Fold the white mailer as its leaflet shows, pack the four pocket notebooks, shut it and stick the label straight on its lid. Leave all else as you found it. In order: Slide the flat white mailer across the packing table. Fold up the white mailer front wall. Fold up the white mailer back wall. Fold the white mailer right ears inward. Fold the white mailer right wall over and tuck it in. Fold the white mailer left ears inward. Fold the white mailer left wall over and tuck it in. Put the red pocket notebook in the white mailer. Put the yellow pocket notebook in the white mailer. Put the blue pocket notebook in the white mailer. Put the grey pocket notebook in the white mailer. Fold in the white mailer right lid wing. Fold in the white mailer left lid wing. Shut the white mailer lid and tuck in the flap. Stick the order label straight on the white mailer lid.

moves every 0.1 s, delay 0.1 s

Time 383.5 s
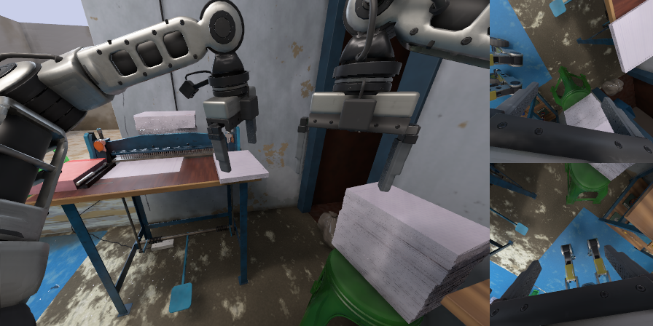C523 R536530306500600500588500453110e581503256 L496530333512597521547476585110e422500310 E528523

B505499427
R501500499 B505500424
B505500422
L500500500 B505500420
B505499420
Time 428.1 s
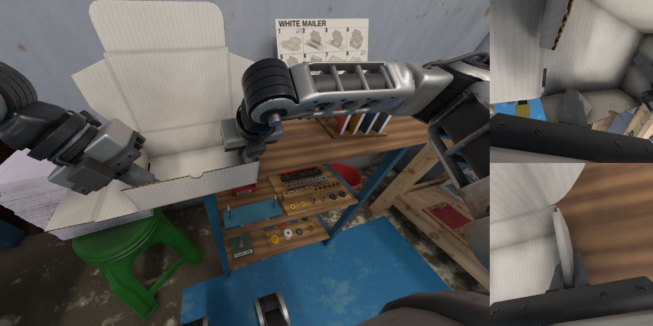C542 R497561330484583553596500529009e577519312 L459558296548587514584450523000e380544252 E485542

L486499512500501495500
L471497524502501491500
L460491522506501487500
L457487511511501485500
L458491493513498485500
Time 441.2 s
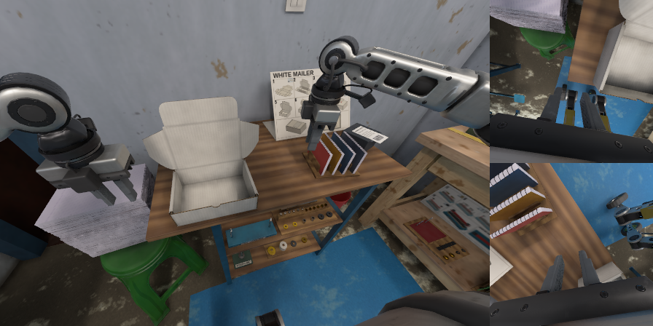C542 R547567344501600501478501402027e601525298 L430573300500600502597500523033e378522250 E485542

R528504507500540501500
R528504508500540500500
R527504508500540500500
R527504508500540500500
R528504508500540499500
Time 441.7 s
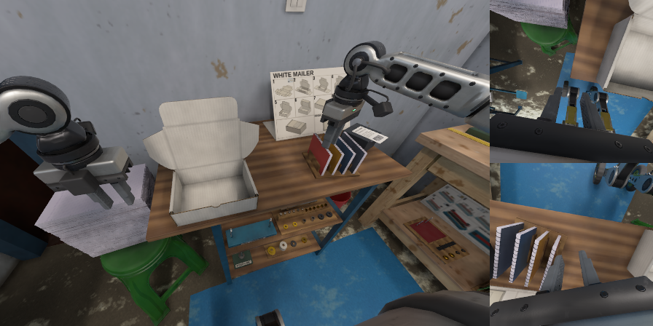C542 R562569348500600500416499445027e607526292 L430574299500600500597500523033e378522250 E485542

R526503507500537499500
R515502504500522500500
R505501501501507500500
hold
hold
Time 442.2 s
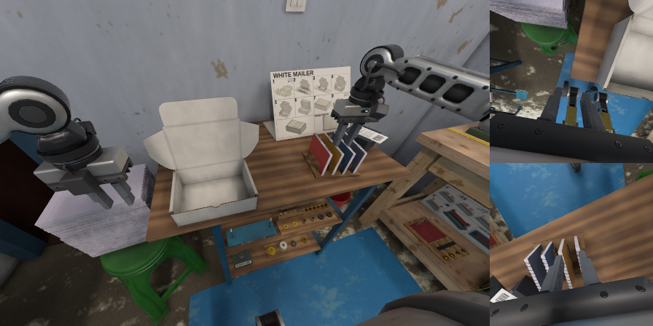C542 R573571350500600500400500493027e609527289 L430574299500600500597500523033e378522250 E485542

B501500500
B510500501
L500500500 B525500502
R499501502499500500500 B537500502
B538500502
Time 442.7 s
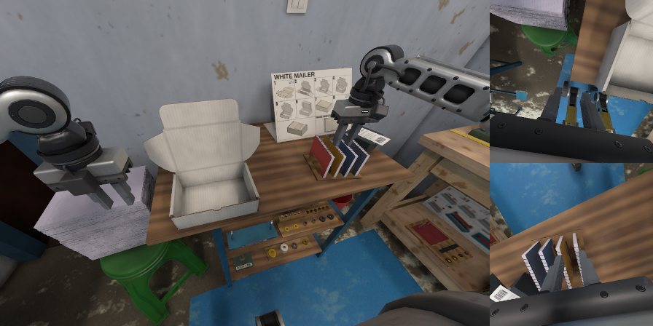C542 R572570350500600501400500493027e609527290 L430573299500600500597500523033e378522251 E485542

B529500502
B513500501
hold
hold
hold
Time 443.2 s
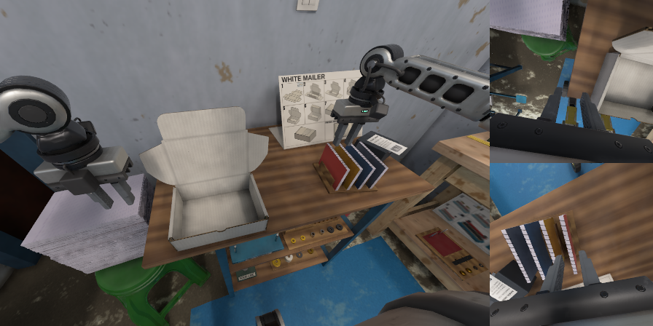C542 R573571350500600500400500493027e609527289 L430574299500600500597500523033e378522250 E485542

hold
hold
hold
R501511501
R501522502
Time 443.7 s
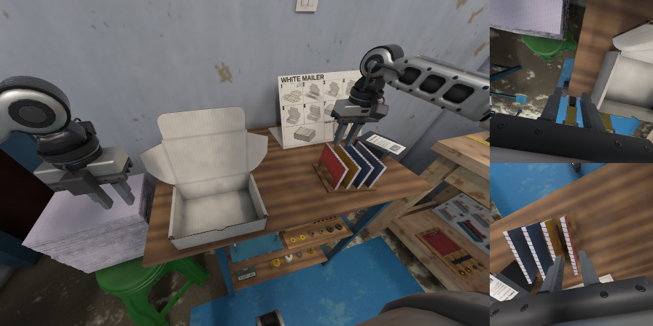C542 R572571350500600500400500493027e609527289 L430574299500600500597500523033e378522250 E485542

R502526503
R502526502
R501526502
R501524502501501500500
R501514502
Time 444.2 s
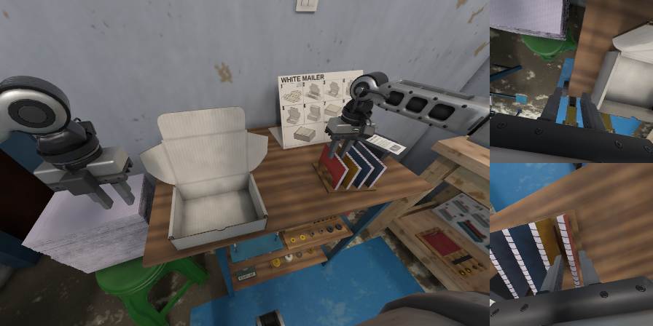C542 R573585351500600500400500493027e609530289 L430574299500600500597500523033e378522250 E485542

hold
R500500500
R499500500500500500495
hold
R500500500
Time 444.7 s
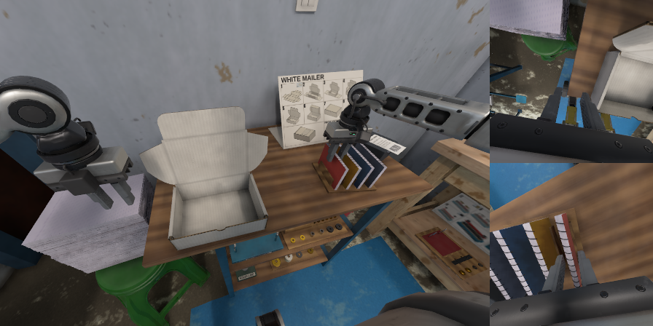C542 R573588352500600500400500494022e609531289 L430574299500600500597500523033e378522250 E485542

hold
R500500500500500500478
hold
hold
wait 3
R500483500
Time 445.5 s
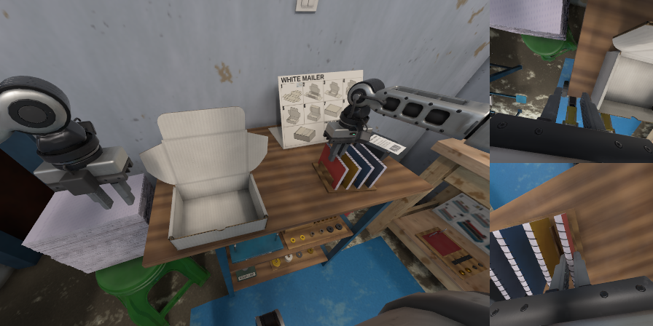C542 R573588352500600500400500494010e609531289 L430574299500600500597500523033e378522250 E485542

R499467499500499500500
R491460496501495499500
R482461493502490498500
R472467486504484497500
R464476478506479496500
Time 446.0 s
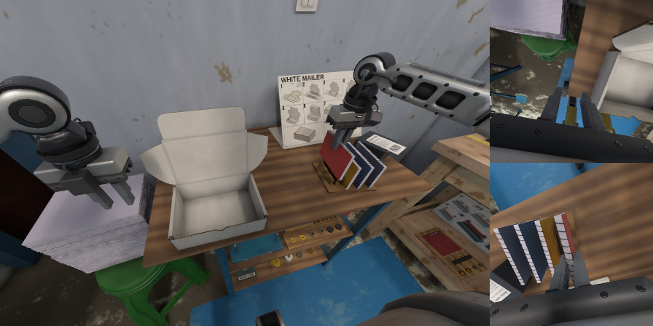C542 R568570349502600503402502483010e608527290 L430574299500600500597500523033e378522250 E485542

R461485472507475495500
R460492470506473495500e496493504
R459497469506472495500
R458499469507472495500
R457500471507472495500
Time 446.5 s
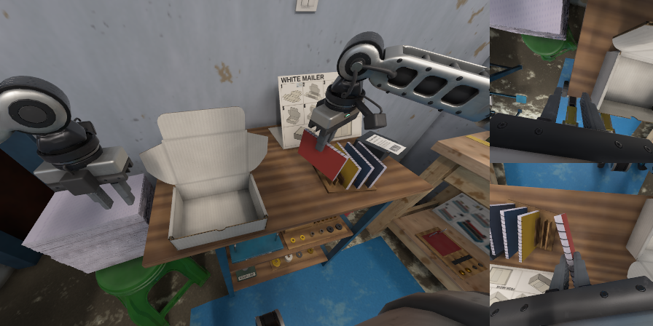C542 R548564336506598517419515443010e607525292 L430574299500600500597500523033e378522250 E485542

R454501474506472495500
R452502477506473495500
R450502480507475495500
R449502485507476496500e458494527
R448503488506476496500e454492524
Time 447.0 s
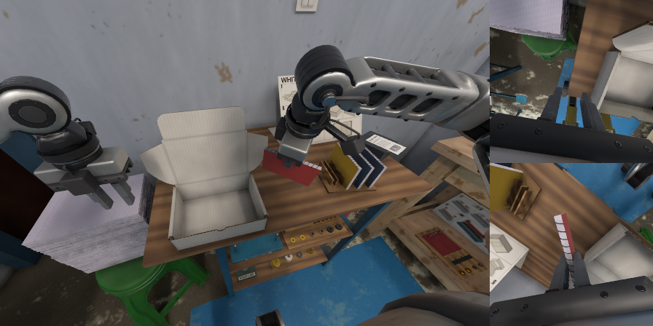C542 R523565322504594533459531414010e592523305 L430574299500600500597500523033e378522250 E485542

R447503491505477496500
R447503493506478496500
R448505494506479496500
R450509494507480497500
R458517497509483498500
